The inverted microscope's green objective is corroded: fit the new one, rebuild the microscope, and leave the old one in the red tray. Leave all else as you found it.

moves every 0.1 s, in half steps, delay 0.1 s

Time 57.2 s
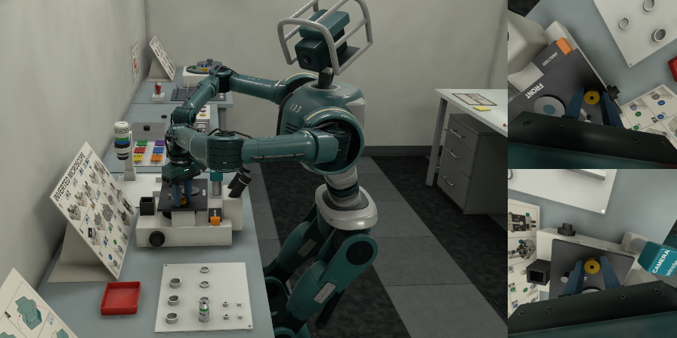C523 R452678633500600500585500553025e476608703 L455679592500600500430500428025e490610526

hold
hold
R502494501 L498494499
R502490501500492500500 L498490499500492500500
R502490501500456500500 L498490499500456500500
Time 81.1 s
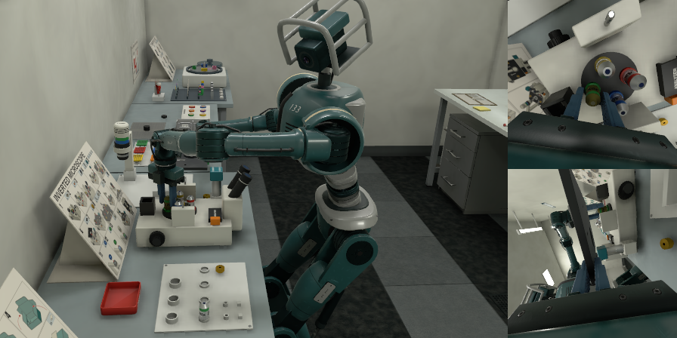C523 R460669686507500400500600500010e531657739 L440691612500600501572500431033e481615551

L500498500500606500500
L502500501502604501500e501502498
L500500500502604501500
L501498498502598501500
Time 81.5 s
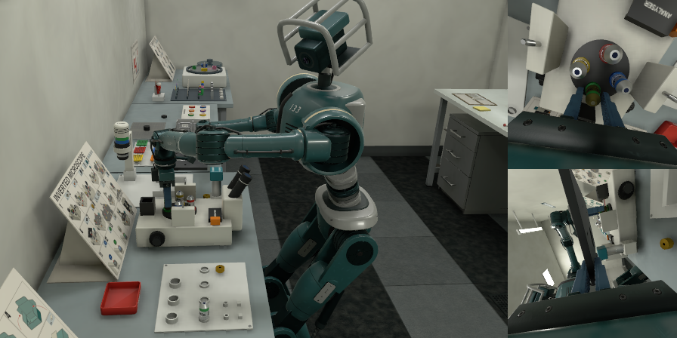C523 R460669686507500400500600500010e531657739 L440691612500600500501500400033e481616551

L500500500502560501500
L500500500500522500500
hold
L503498500500500500481
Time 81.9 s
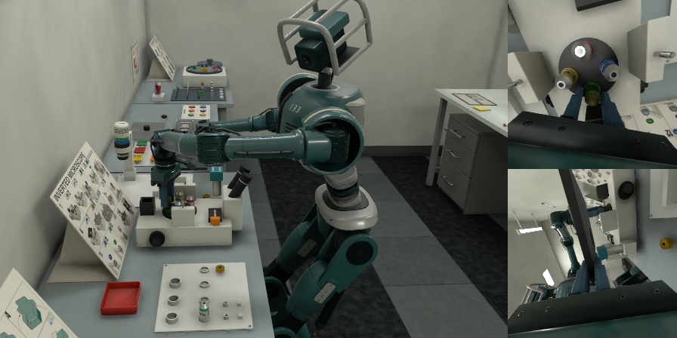C523 R460669686507500400500600500010e531657739 L440691612500600500465500407033e481617551

hold
hold
L500500500
L500500500500492500500
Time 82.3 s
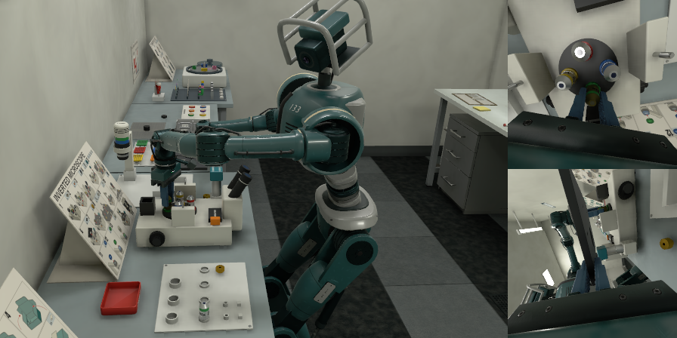C523 R460669686507500400500600500010e531657739 L440691612500600500464500407023e481617551

L500500500500456500500e499494502
L500500500500416500500
L500500500500398500500
L500500500498396499500e499494502
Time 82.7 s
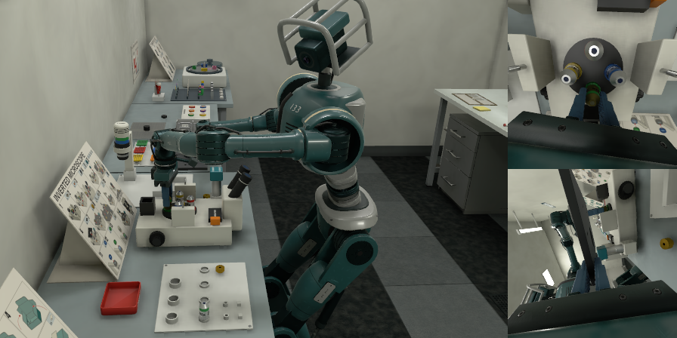C523 R460669686507500400500600500010e531657739 L440691612500600501506501400023e481617550

Re500506497 L500500500498394499500
Re500508497 L500500500498396499500e499492504
Re501508496 L500500500498396499500
L500500500498396499500
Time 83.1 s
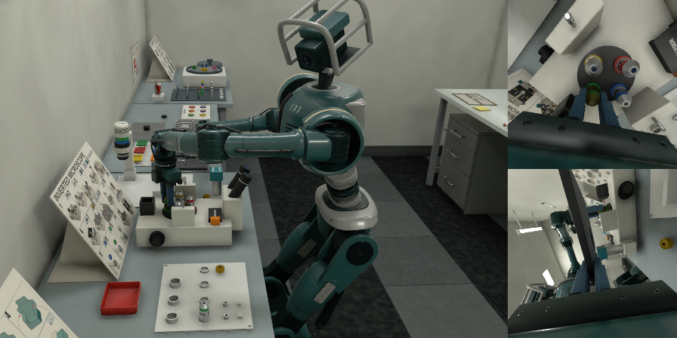C523 R460669686507500400500600500010e531657740 L440691612500600501576501435023e481615551

L500500500498396499500
L500500500498396499500e498492509
L499500502498396499500
L499500502500396497500
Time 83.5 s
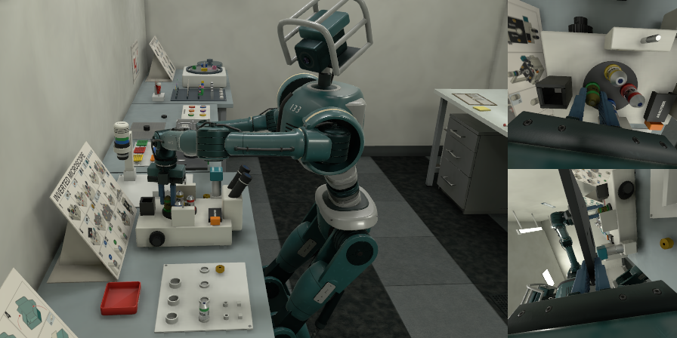C523 R460669686507500400500600500010e531658740 L440691612499600501600501508023e481613551

L499500502500396497500
L499500502500396497500e499492507
L499500502500394497500
L499500502500394497500
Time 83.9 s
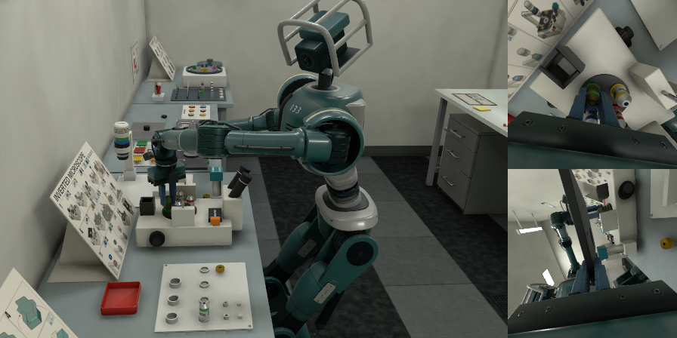C523 R460669686507500400500600500010e531657740 L440690612499600500565500576023e481612552

L499500502500394497500e499494507
L499500502500396497500
L499500502500394500500
L499500502500394500500e501488506
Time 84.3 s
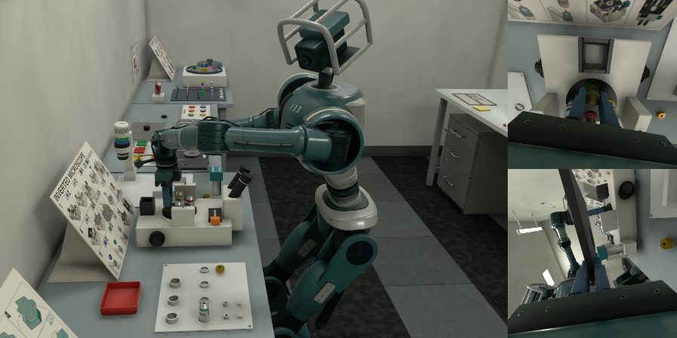C523 R460669686507500400500600500010e531657739 L440690612500600500491500600023e481611552

L499500502500396500500
L499500502500396500500
L499500502498396499500e501488508
L499500502498394499500
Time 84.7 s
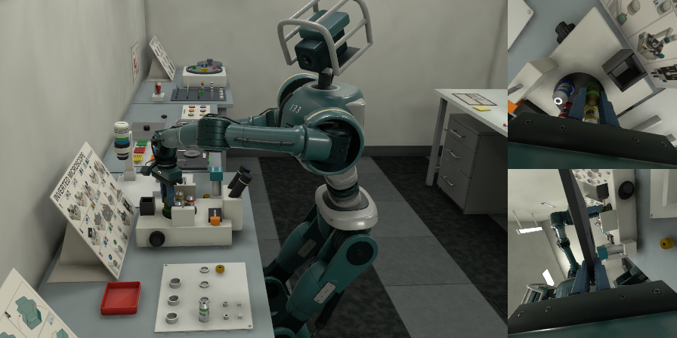C523 R460669686507500400500600500010e531657740 L440690612500600500422500563023e481608554

L499500502498394499500
L500500500498402499500
L500500500500440500500e499492507
L500500500501478498500
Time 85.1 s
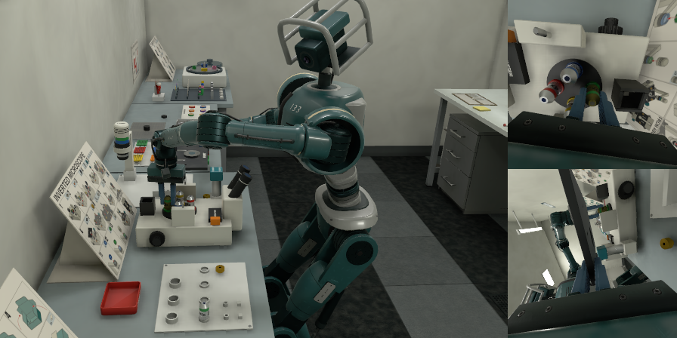C523 R460669686507500400500600500010e531657740 L440690612500600500400500495023e481606554

hold
hold
L499500502500502500510
hold
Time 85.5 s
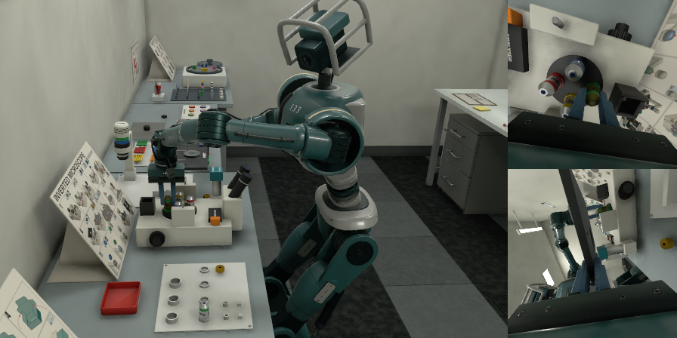C523 R460669686507500400500600500010e531657740 L440690612500600500400500491023e482606555

hold
L503498500
L501498498501506498500
L501498498500544500500
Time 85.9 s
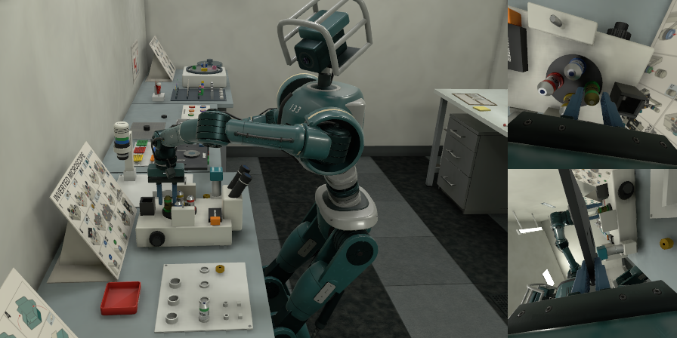C523 R460669686507500400500600500010e531657740 L440690612500600500400500492033e481606555

L501500498500584500500e500506497
L500500500500600500500
L500500500500604500500
L501500498502606501500e498508496
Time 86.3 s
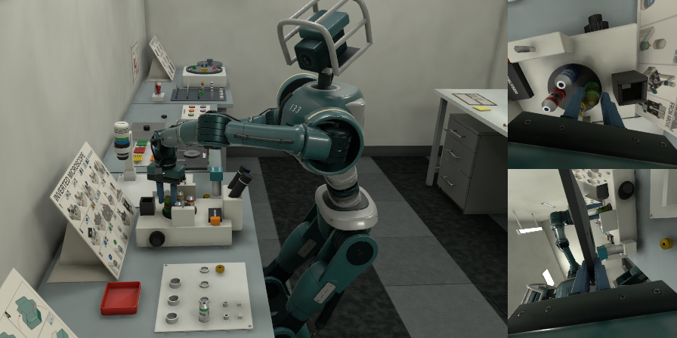C523 R460669686507500400500600500010e531657740 L440690612500600500420500559033e481609554

Re499506494 L501500498502604501500
L501498498502606501500
L500500500500604500500
L500500500500604500500e500506500
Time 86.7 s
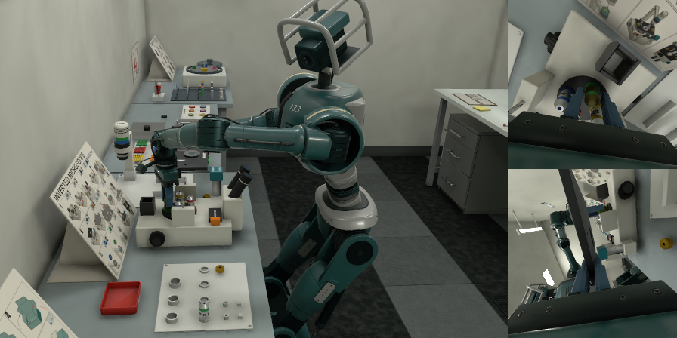C523 R460669686507500400500600500010e531657739 L440690612500600500486500599033e481611552

L502500501500604500500
L502498501502604501500
L501500498502604501500e501508493
Re500506497 L501500498502604501500
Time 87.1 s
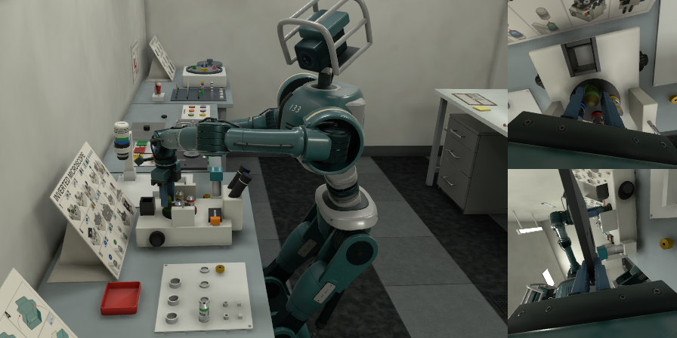C523 R460669686507500400500600500010e531657739 L440690612500600500552500585033e481612552

Re500508497 L502500501500606500500
Re500508497 L500500500500604500500
Re499506494 L500498500502604501500e501500498
L501498498502604501500
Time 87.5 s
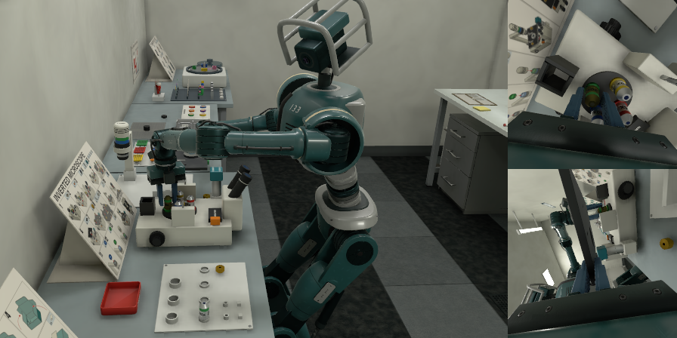C523 R460669686507500400500600500010e531657740 L440691612501600500597499522033e481614551

L501498498502604501500
L500500500502604501500e499502502
L500500500500606500500
L500500500500604500500
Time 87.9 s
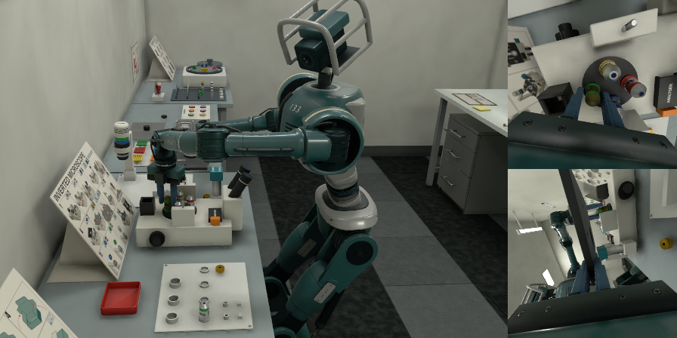C523 R460669686507500400500600500010e531657739 L440690612500600500585500447033e481615551

L501500498502606501500
L501500498502606501500e500502497
Re500508497 L502500501502604501500
L502498501502604501500
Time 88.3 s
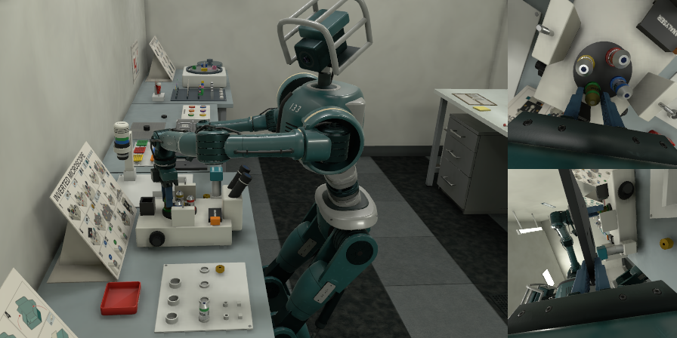C523 R460669686507500400500600500010e531657739 L440691612501600500521500402033e481616551

L500498500502596501500e500500497
Re498504496 L500500500500560500500
Re499506494 L500500500
Re501508496
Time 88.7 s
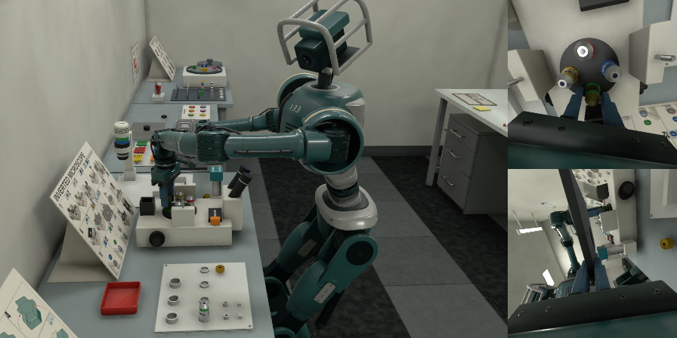C523 R460669686507500400500600500010e531657740 L440691612501600500465500406033e481616551

L501498498502500501481
hold
hold
L500500500
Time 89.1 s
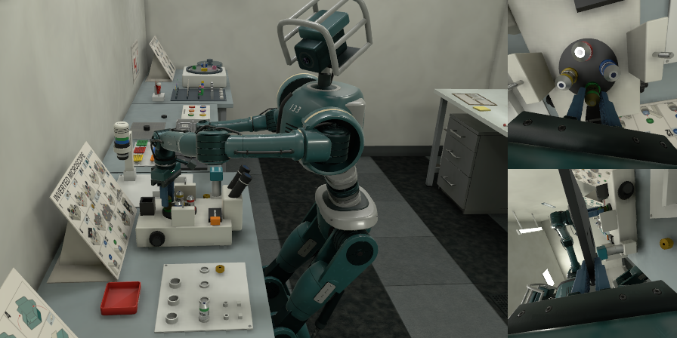C523 R460669686507500400500600500010e531657740 L440690612500600501465501406024e481616550

L500500500500492500500
L500500500498456499500
L500500500498416499500
L500500500498398499500e499494502
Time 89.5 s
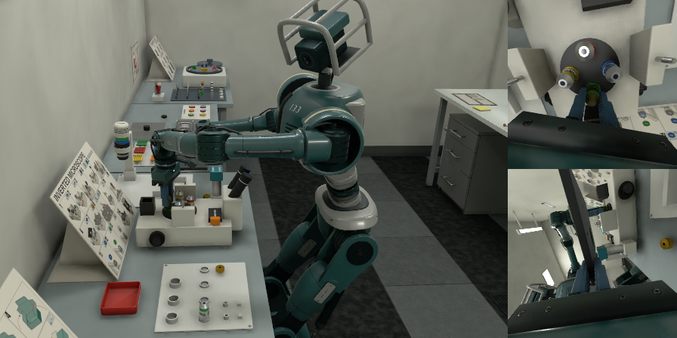C523 R460669686507500400500600500010e531657740 L440690612500600500487500401023e481617550

Re499506494 L500500500498396499500
L500500500498396499500
L500500500498394499500e500496503
L500500500498394499500
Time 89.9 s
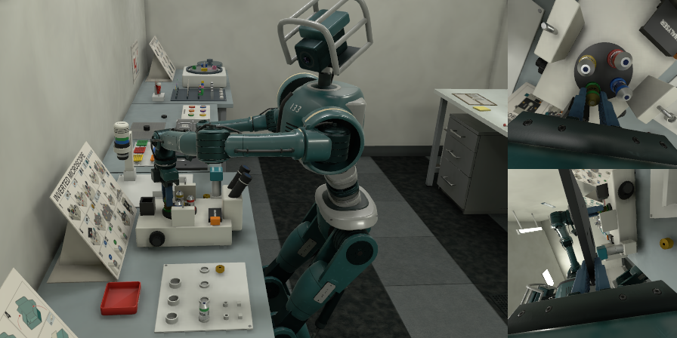C523 R460669686507500400500600500010e531657739 L440690612500600501561501421023e481615551

L500500500498396499500
Re501506496 L500500500498394499500e499492507
L500500500498394499500
L499500502498396499500
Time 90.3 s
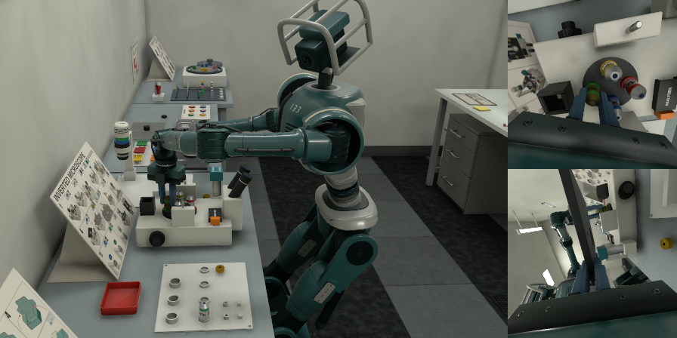C523 R460669686507500400500600500010e531657740 L440690612499600501599501489023e481614551

L499500502500396497500e499492507
L499500502500396497500
L499500502500394497500
L499500502500394497500e499494507
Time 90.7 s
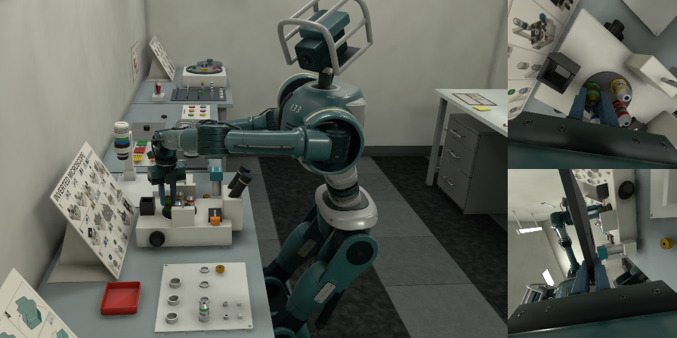C523 R460669686507500400500600500010e531657739 L440690612499600500578500562023e481613551

L499500502500394497500
L499500502500394497500
L499500502501396498500e499494504
L499500502500396500500
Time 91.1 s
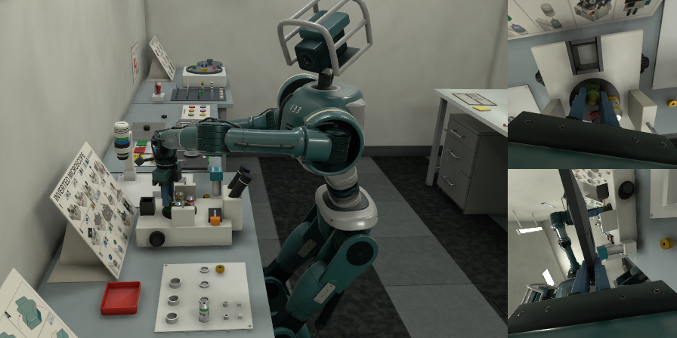C523 R460669686507500400500600500010e531657740 L440690612500600500510500599023e481611552

L499500502500394500500
L499500502500394500500e499490507
L499500502498396499500
L499500502500396497500e501486508
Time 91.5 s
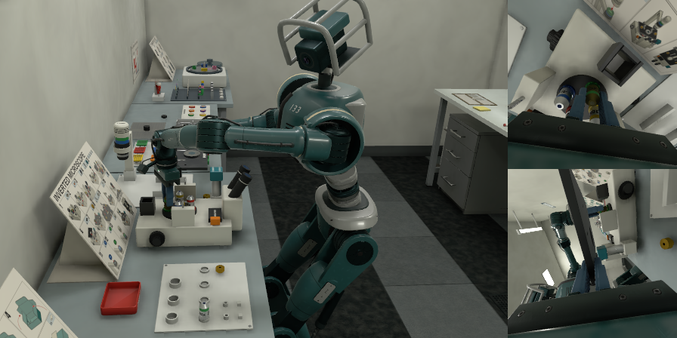C523 R460669686507500400500600500010e531657740 L440690612500600500436500577023e481609553

Re499506494 L499500502501396498500
L499500502500394500500
L499500502498402499500
L500500500500438497500
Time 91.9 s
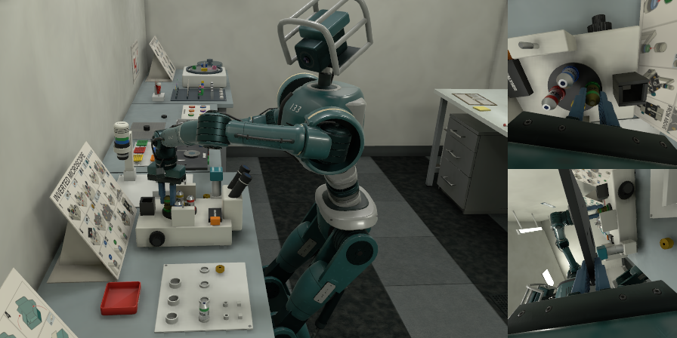C523 R460669686507500400500600500010e531657739 L440690612500600500400500509023e481607554

hold
hold
L500500500500500500500
hold
hold
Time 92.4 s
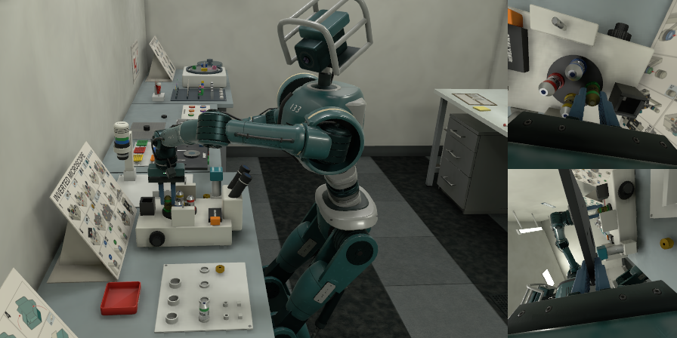C523 R460669686507500400500600500010e531657739 L440690612500600500400500491023e481606554

L500500500500500500510
hold
hold
hold
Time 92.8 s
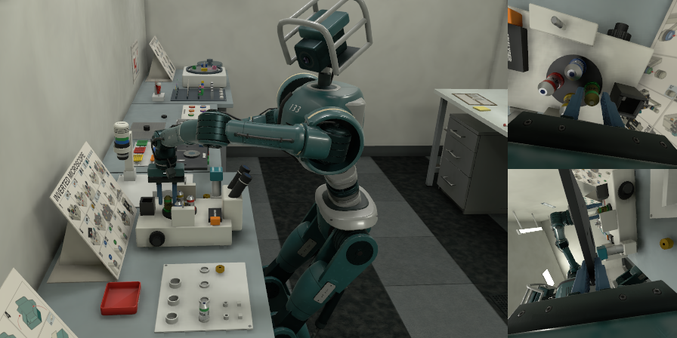C523 R460669686507500400500600500010e531657739 L440690612500600500400500491033e481606554

L500498500500508500500
L500498500500544500500
L502500501500584500500e500508497
L501500498500602500500
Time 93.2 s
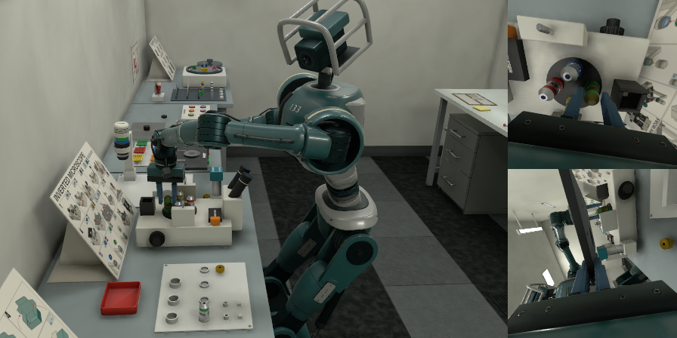C523 R460669686507500400500600500010e531657739 L440690612500600500403500524033e481608554

L501500498500604500500e500508497
L501500498502604501500
L500498500502604501500
L500498500500606500500e501508496
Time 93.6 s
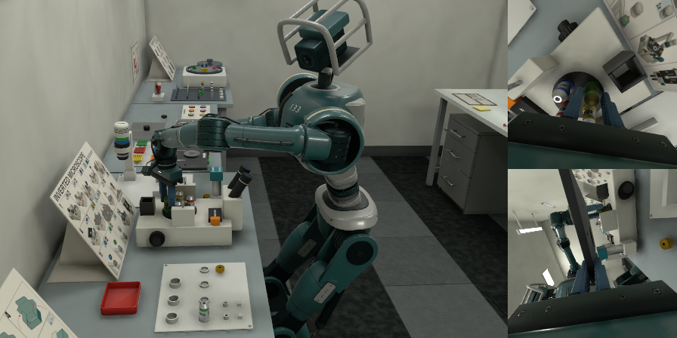C523 R460669686507500400500600500010e531657739 L440690612500600500448499586033e481610553

L500500500500606500500
L500500500500606500500e500506500
L501500498500604500500
L503498500502604501500
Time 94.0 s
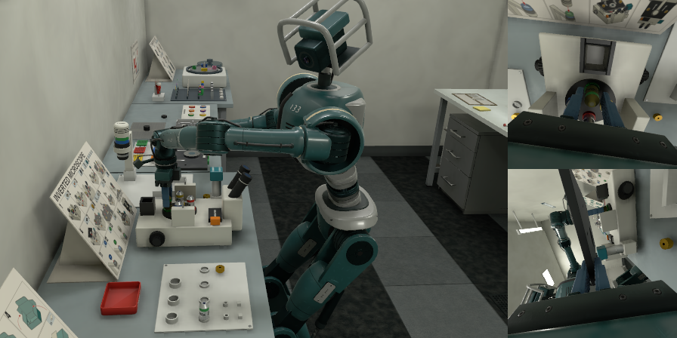C523 R460669686507500400500600500010e531657739 L440690612500600500525500597033e481612552

L503500500502604501500e498504499
L500500500500604500500
L500500500500606500500
L501500498502606501500e498506499
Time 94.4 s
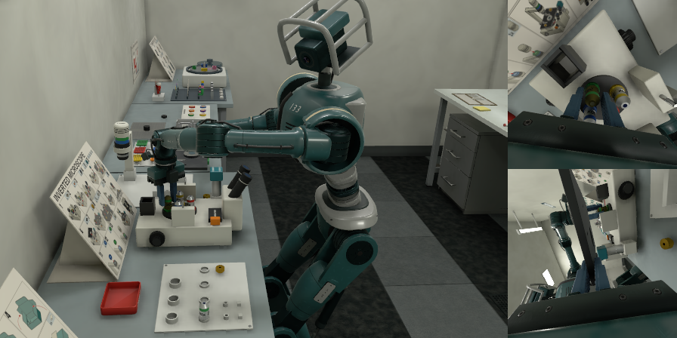C523 R460669686507500400500600500010e531657739 L440690612500600500586500550033e481614552

L500500500502606501500
L500498500502604501500
L500498500500604500500e500506500
L501500498500604500500
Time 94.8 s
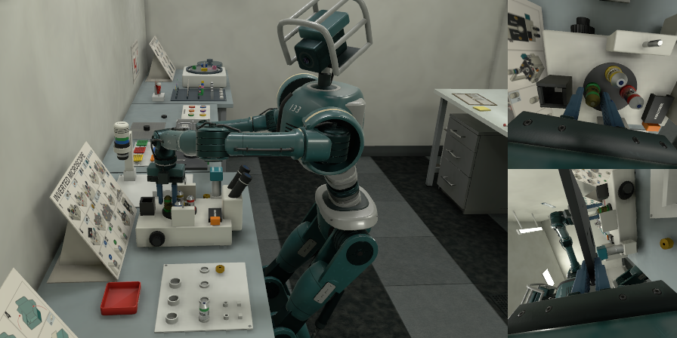C523 R460669686507500400500600500010e531657739 L440690612500600500596500473033e481615551

L501500498502604501500e498504499
Re500506497 L501500498502604501500
Re500508497 L500500500502604501500e500500500
Re500508497 L502500501500606500500
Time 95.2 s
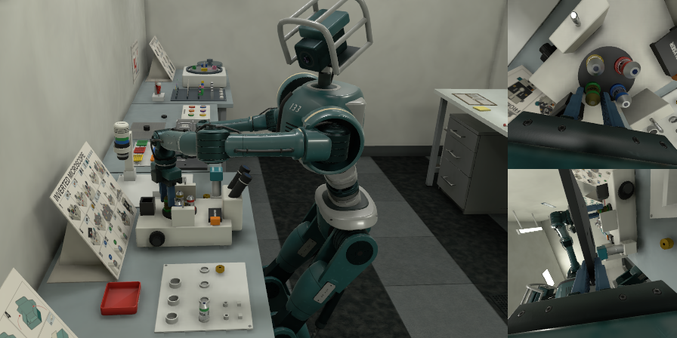C523 R460670686507500400500600500010e531657740 L440691612500600500548500412033e481616551

Re501506496 L500496500502604501500
L501500498502604501500
L500500500502598501500
L502500501500560500500
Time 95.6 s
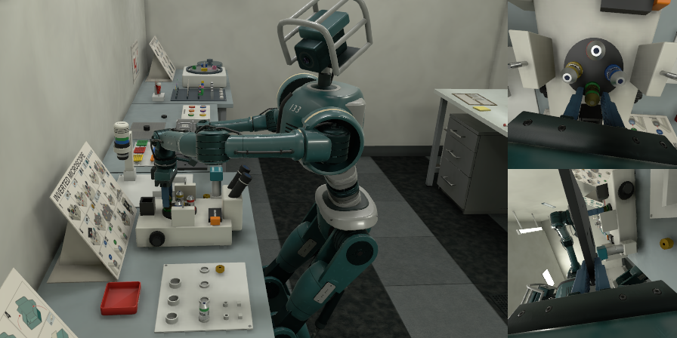C523 R460669686507500400500600500010e531657740 L440690612500600501473501404033e481617550

L501500498500520500500
hold
L500500500500500500481
hold
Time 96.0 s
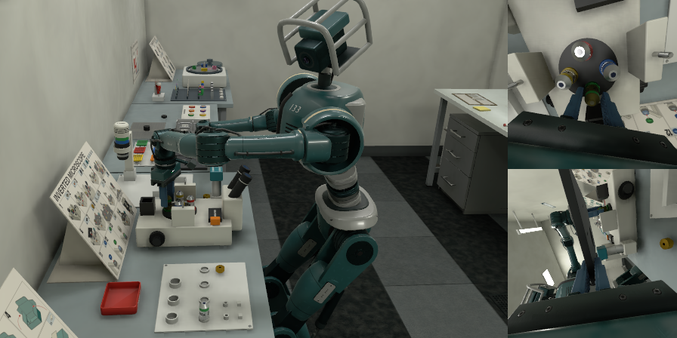C523 R460669686507500400500600500010e531657740 L440690612500600500465500406032e481617550

hold
hold
L503498500500492500500
L503498500500456500500e499492502
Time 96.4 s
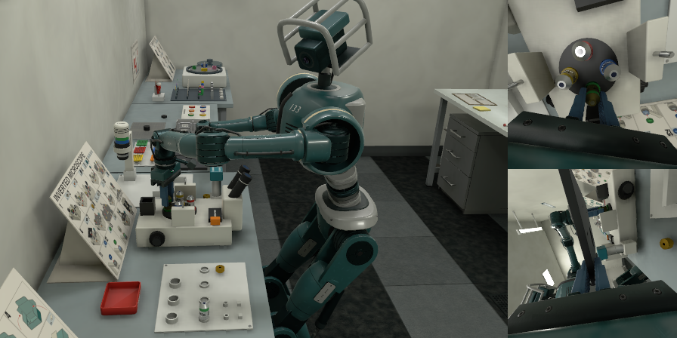C523 R460669686507500400500600500010e531657740 L440690612500600500467500406023e481617550

Re501506496 L503498500500416500500
L503498500498400499500
L502498501498396499500e499494502
Re501506496 L502498501498396499500
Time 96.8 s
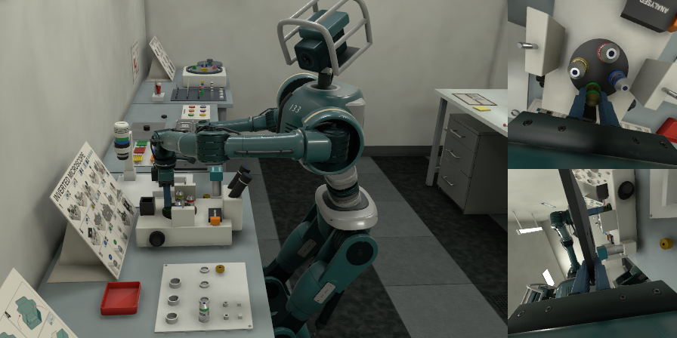C523 R460669686507500400500600500010e531657739 L440690612500600501535501406023e481616550

L502498501498394499500
L502498501498394499500e500494503
L502498501498394499500
L500498503498396499500e499492507
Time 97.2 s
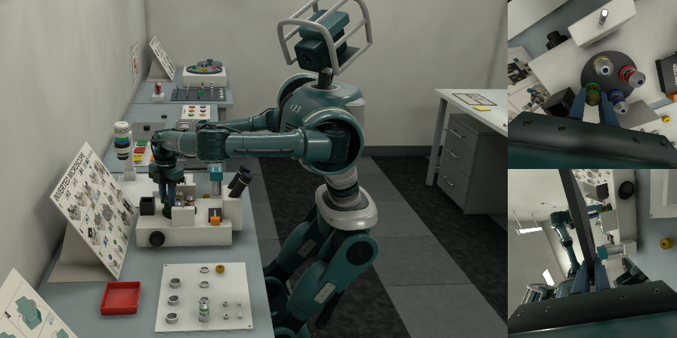C523 R460669686507500400500600500010e531657740 L440690612500600501592501460023e481615550

L500498503498396499500
L500498503498394499500e499492507
L500498503500396497500
L499498502500396497500
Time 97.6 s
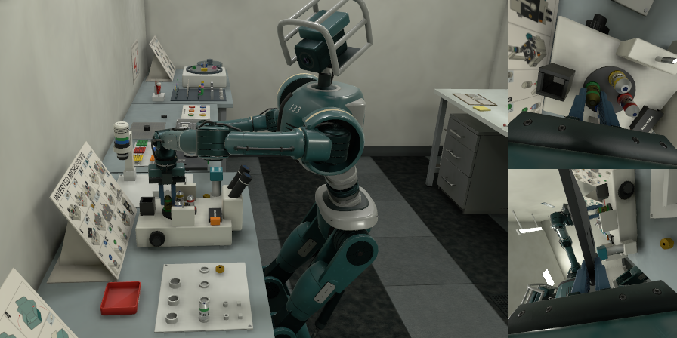C523 R460669686507500400500600500010e531657740 L440690612499600500593500537023e481614551

L499498502500394497500e498492509
Re499506494 L498498503500394497500
L498498503498396499500
L498498503500394500500
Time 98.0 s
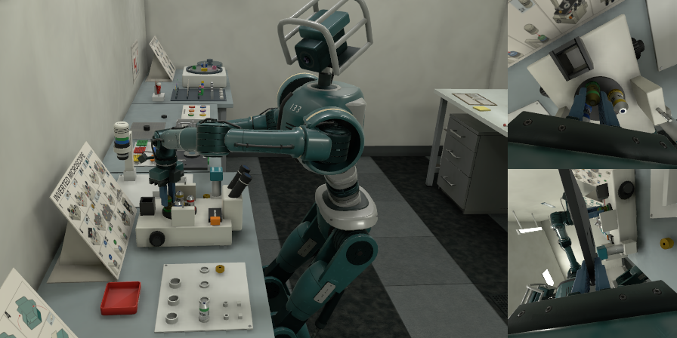C523 R460669686507500400500600500010e531657739 L440690612500600500539500592023e481612552

L497498500500396500500e500492503
L497498500500394500500
L497500500500396500500e499488507
L497500500500394500500
